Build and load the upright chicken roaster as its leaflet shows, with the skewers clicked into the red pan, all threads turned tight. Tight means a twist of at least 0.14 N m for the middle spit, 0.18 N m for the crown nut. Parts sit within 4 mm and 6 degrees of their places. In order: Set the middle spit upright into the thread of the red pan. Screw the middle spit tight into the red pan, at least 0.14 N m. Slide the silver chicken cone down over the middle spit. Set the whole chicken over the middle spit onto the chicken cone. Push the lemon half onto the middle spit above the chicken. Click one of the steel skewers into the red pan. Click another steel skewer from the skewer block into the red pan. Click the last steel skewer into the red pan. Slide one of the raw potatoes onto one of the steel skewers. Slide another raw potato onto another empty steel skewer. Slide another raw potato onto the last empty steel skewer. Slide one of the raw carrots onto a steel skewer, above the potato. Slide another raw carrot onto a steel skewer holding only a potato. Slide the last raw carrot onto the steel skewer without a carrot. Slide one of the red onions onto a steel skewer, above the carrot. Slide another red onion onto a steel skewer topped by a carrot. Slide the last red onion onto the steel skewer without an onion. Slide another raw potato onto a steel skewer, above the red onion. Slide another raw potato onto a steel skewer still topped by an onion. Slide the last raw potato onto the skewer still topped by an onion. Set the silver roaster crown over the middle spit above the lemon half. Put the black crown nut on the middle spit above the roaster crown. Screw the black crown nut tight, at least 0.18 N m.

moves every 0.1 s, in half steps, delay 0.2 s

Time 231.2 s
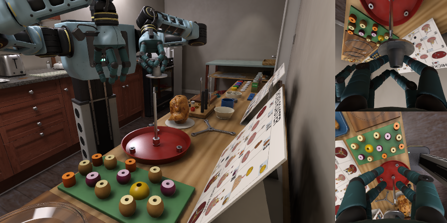C520 R462524388500600500428500570028t519478631i519522631m481518631r481482631e390491372 L489522417513573433598500519024t518530631i519490631m481493630r481503631e537495504

L491538501
L495530502
L499526504
L499524502
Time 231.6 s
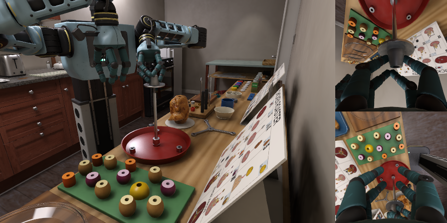C520 R462524388500600500428500570028t519478631i519522631m481518631r481482631e390491372 L487530416513573433598500519024t518530631i519490631m481493630r481503631e537499503

L499522502
L499526502
L499536504
L499552504
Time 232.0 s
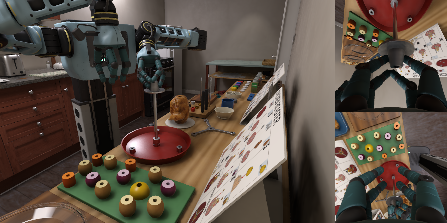C520 R462524388500600500428500570028t519478631i519522631m481518631r481482631e390491372 L487534416513573433598500519024t518530631i519490631m481493630r481503631e537501503

L499572504
L499588502
L499598504e494548504
L499602504e494544504
